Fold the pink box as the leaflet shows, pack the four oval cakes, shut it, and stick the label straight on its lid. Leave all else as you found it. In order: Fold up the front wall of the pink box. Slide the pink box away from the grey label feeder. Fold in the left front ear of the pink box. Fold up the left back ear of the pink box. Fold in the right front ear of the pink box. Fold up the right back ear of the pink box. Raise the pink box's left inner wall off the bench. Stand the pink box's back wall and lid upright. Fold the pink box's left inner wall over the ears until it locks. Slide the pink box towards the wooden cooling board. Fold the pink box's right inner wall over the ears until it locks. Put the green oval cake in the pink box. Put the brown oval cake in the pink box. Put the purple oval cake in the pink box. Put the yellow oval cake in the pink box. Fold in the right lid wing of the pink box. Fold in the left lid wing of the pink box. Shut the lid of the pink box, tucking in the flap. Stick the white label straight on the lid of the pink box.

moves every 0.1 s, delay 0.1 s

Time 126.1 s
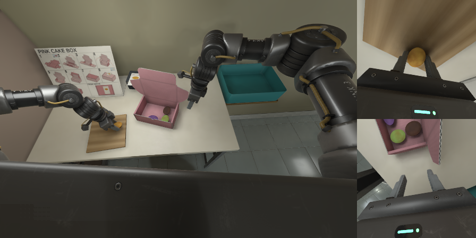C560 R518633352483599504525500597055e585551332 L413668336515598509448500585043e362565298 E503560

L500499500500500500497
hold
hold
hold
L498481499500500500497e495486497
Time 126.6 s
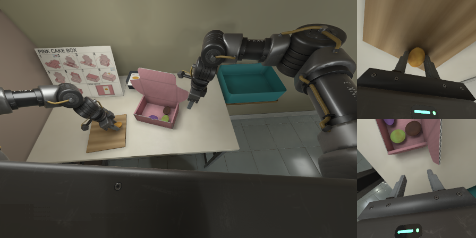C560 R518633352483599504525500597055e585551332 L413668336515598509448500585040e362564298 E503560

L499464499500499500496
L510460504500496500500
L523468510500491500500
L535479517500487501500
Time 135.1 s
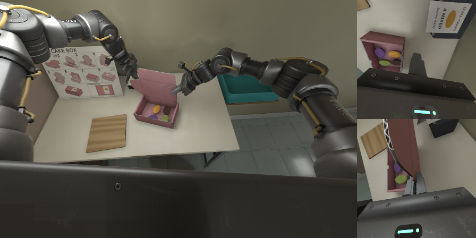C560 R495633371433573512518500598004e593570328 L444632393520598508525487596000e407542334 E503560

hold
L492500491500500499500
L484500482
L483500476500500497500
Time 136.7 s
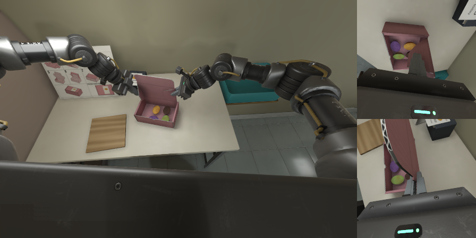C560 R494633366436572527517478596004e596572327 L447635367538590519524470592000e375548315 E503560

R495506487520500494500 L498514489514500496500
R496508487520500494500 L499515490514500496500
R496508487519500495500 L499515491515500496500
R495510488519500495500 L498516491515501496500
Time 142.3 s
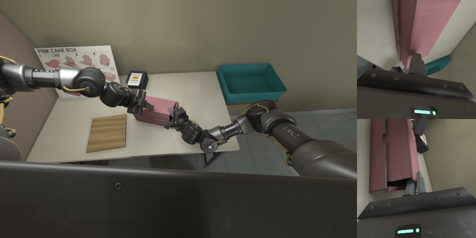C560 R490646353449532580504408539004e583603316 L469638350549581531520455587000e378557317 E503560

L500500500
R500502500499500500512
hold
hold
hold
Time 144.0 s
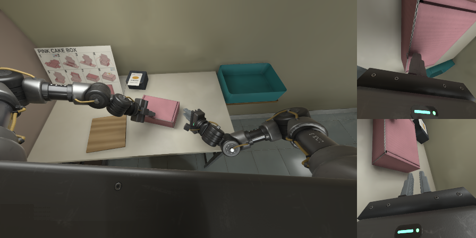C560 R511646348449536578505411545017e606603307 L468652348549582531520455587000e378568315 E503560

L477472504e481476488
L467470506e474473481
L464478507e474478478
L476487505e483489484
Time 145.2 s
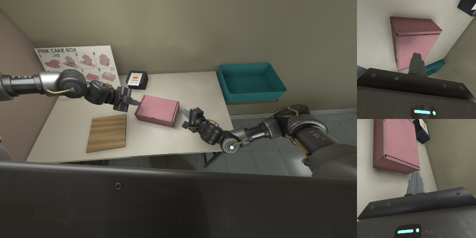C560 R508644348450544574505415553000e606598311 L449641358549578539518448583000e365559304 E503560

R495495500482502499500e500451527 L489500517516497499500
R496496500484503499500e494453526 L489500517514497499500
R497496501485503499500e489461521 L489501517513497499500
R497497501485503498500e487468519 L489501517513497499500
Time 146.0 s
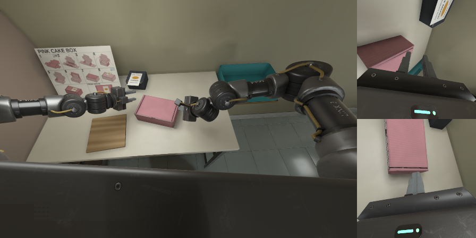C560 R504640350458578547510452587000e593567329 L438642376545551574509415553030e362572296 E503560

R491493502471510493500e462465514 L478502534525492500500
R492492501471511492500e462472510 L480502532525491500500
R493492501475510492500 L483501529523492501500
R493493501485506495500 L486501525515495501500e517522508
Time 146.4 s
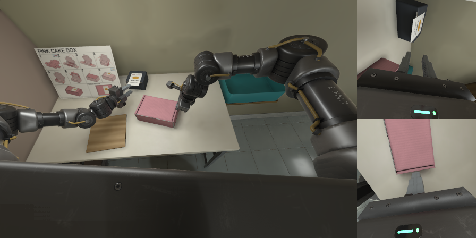C560 R501636351473594518521487597000e578555333 L430642389535522591506403522030e368586297 E503560

R494494501494502498500 L487500521e510506508
R497497500 L493499513
hold
hold
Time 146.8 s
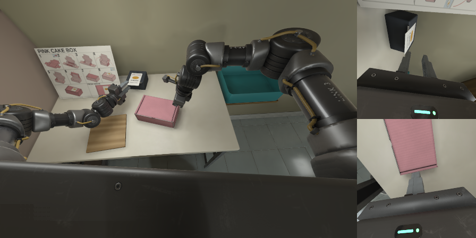C560 R499635351475596514523492597000e575554333 L426643395533518593506402517030e371588299 E503560

hold
L501507502500500500494
L502515505
L504521507
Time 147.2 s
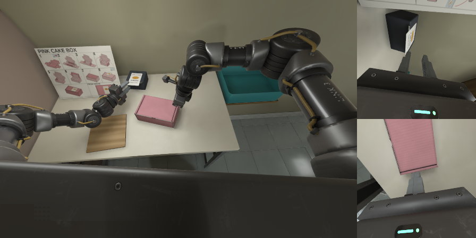C560 R499635351475596514523492597000e575554333 L426646396533518593506402517026e373590300 E503560

L505522509
L504518514
L503513519
L502506521
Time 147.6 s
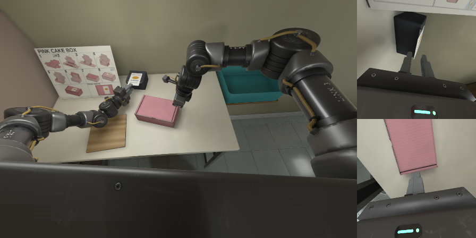C560 R499635351475596514523492597000e575554333 L428653402533517593506402516024e380596303 E503560

L502502518
L501499511
hold
L500499500
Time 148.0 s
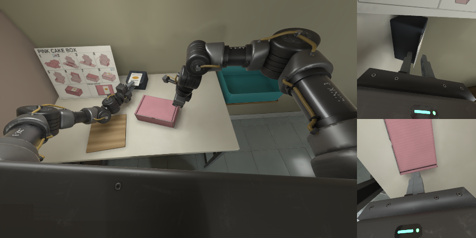C560 R499635351475596514523492597000e575554333 L428654407533518593506402517024e383597305 E503560

L500500499500500500476
hold
hold
hold
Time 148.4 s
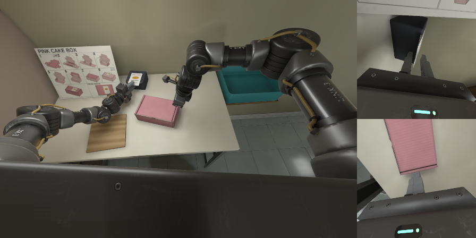C560 R499635351475596514523492597000e575554333 L428654407533518593506402517007e383597305 E503560

hold
hold
hold
hold
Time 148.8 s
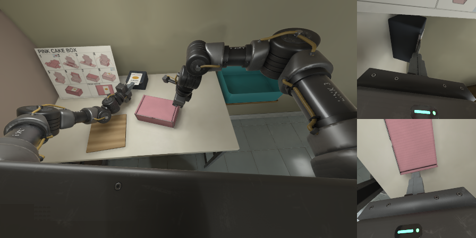C560 R499635351475596514523492597000e575554333 L428653407533516593505401516000e383597305 E503560

L500492497501500501500
L499481494503500500500e489490498
L499474491505500499500e487488497
L500472491506500498500e488489496
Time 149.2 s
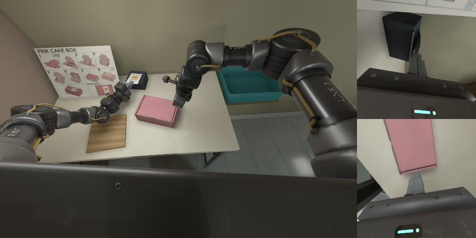C560 R499635351475596514523492597000e575554333 L428647405533512593504401512000e380594304 E503560

L506470488
L513470485
L520480477501502500500
L526492469502503500500
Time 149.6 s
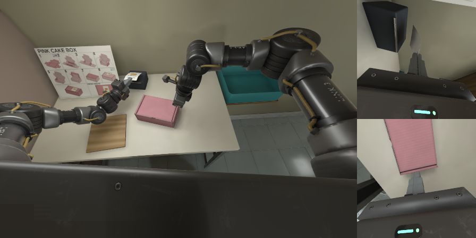C560 R499635351475596514523492597000e575554333 L433635399534509594503400508000e374589302 E503560

L530501463502503499500
L532502462502504499500
L533503461502504499500e506514495
L533503460502504499500e508515496
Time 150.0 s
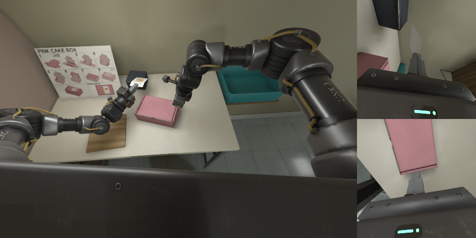C560 R499635351475596514523492597000e575554333 L446636383539506592502400506000e375594299 E503560

L534503460502504499500e510519495
L534502460502504499500e511521494
L533502460503504499500e513522493
L532502461503504499500e515523493
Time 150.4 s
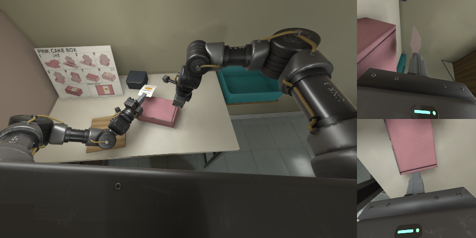C560 R499635351475596514523492597000e575554333 L460637366544503590501400503000e379602296 E503560

L531502463502503499500e515524491
L530504465502503499500e514528483
L526511470e515528481
L520518476e516526481
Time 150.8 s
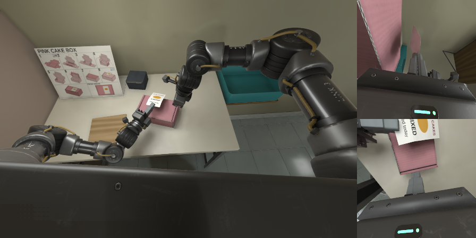C560 R499635351475596514523492597000e575554333 L472640352547500588500400500000e385613290 E503560

L511514486e510517487
hold
hold
hold
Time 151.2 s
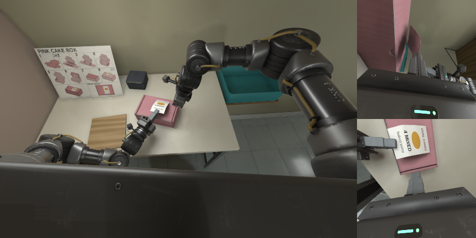C560 R499635351475596514523492597000e575554333 L475643348547500588500400500000e388618287 E503560

R488505512 L500504500
R476511525 L500509500
R467517532 L500513500
R465520533 L499513501
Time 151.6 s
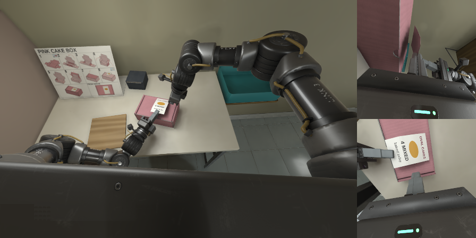C560 R490639359475596513523492597000e564556333 L475646348547500588500400500000e389619286 E503560

R467526525 L499512500
R474529515 L500510499
R486525506 L501506499
R496518502
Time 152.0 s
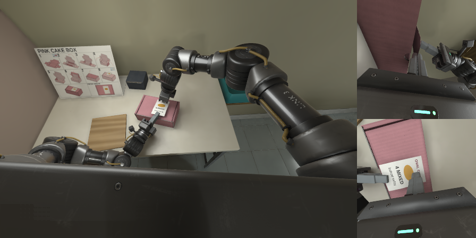C560 R480650367475596513522492597000e549564330 L475650348547500588500400500000e391620285 E503560

R500513501
R500510501
R500506500
R500506500 L500500500500500500513
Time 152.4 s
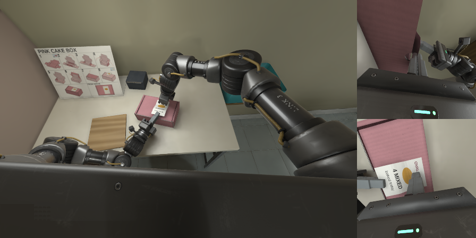C560 R479653367475596514523492597000e548566330 L475650349547500588500400500000e390620286 E503560

hold
hold
hold
L500505499
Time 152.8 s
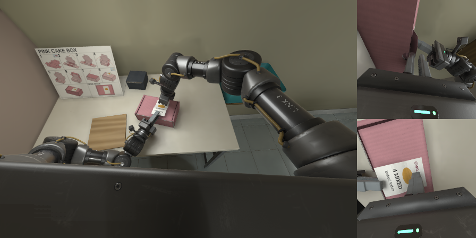C560 R479653367475596514523491597000e548566331 L475649349547499588500400499012e390620286 E503560

L498503494
L495500487
L490500476499500500500e487502478
R500504500 L486498471e482503469
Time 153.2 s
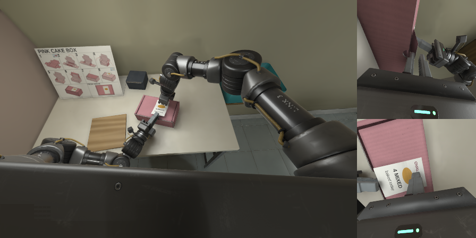C560 R479653367475596514523492597000e548566330 L473649343547500588500400500013e387620282 E503560

R500497500 L481489478e478496472
R499489497 L477480490
R496489483 L472471495
R493498469e508498501 L469468495
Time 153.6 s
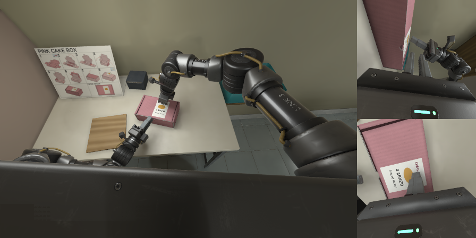C560 R479650364475596514523492597000e549564330 L464642336547500588500400501013e377615273 E503560

R494510475 L470469494
R497516490 L475475495500500500537
R500504498 L485486498
R501490498
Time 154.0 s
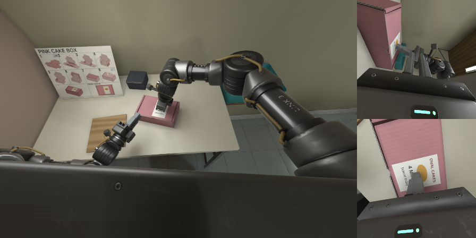C560 R478654358475596514523492597000e550567331 L454631335547501588500400501021e367605271 E503560

R497489484 L500500501
R493496470
R494509474
R497518489
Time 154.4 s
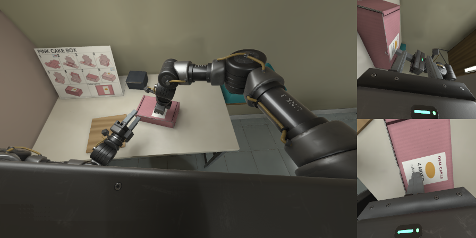C560 R476652349475596514523492597000e550567330 L453631335547501588500400501050e366605271 E503560

R499514499
R501503501
R504489501
R509472502500500500540e510478506
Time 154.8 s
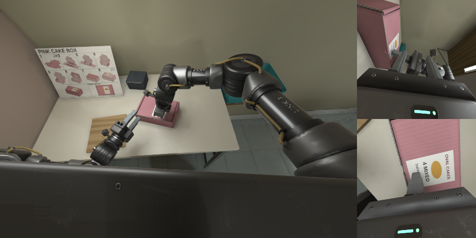C560 R476653348475596514523492597000e551568330 L454632334547501588500400501050e366605270 E503560

R519458503500500500540
R530455502500500500540
R534461503500500500540
R531471503499500500532
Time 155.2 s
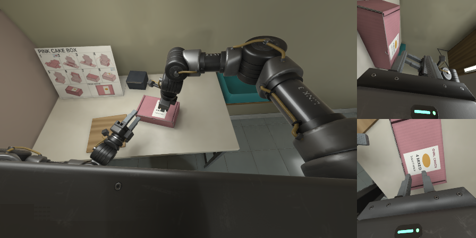C560 R486636350475596515523491597042e562556333 L453631335547500588500400500050e366605271 E503560

R519484502499500500500
hold
R500499500
hold
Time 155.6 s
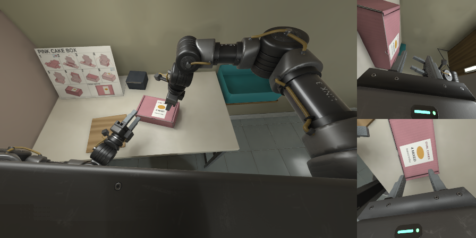C560 R491632350475596514523492597060e568553334 L453631334547501588500400501050e366605270 E503560

R500500500
hold
hold
hold
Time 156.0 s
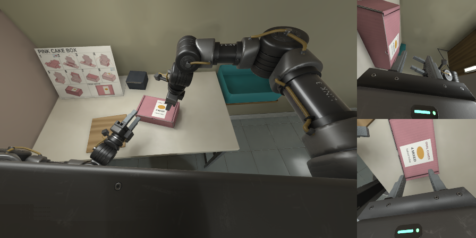C560 R491632350475596514523492597060e567553334 L453631334547501588500400501050e366605270 E503560

hold
hold
hold
hold
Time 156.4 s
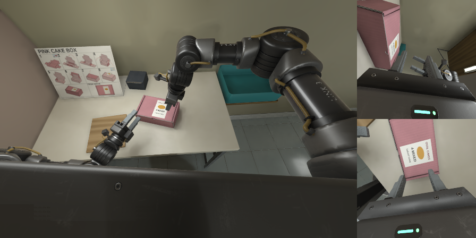C560 R491632350475596514523492597060e567553334 L453631334547501588500400501050e366605270 E503560

hold
hold
hold
hold
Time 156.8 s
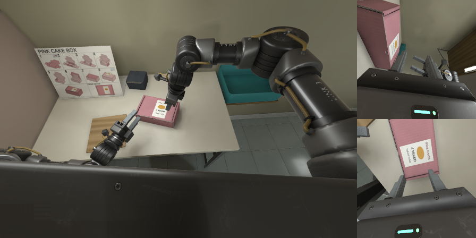C560 R491632350475596514523492597060e567553334 L454631334547501588500400501050e366605270 E503560

hold
hold
hold
hold
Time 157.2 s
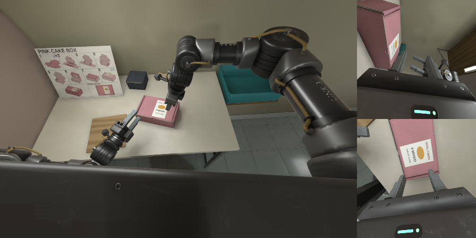C560 R491632350475596514523492597060e567553334 L453631334547501588500400501050e366605270 E503560

done
